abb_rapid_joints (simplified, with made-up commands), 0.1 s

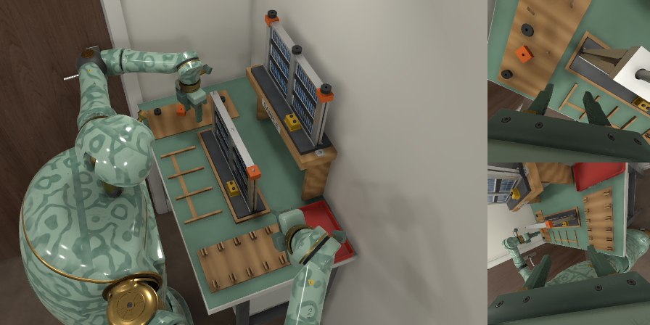R joints 109 59 -73 113 -76 87 -150, 433 -141 326, -3 70 -71, 4 -71 -70, 69. L joints 117 94 -104 119 -127 112 9, 370 460 128, 0 1 -100, 34 -94 -1, 58. Torso joints 261. Base. Camera 176 -625 1259, 20 58 -79, 95 -32 1
T_ROB_R: MoveAbsJ [108.7,59.3,-72.6,113.1,-76.4,86.7,-150.3], v10, fine, tool0;
T_ROB_R: g_MoveTo 69.1;
T_ROB_L: MoveAbsJ [116.7,93.7,-104.5,118.8,-127.1,112.2,8.6], v10, fine, tool0;
T_ROB_L: g_MoveTo 57.7;
Set_torso [261.2];
Set_base [0.0,0.0,0.0];

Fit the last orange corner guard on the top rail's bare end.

T_ROB_R: MoveAbsJ [109.1,59.2,-72.4,113.0,-76.3,87.0,-150.2], v20, fine, tool0;
T_ROB_L: MoveAbsJ [117.2,96.2,-106.7,114.8,-127.6,110.1,12.8], v200, fine, tool0;
Set_torso [259.1];
Set_base [-0.1,0.0,0.0];
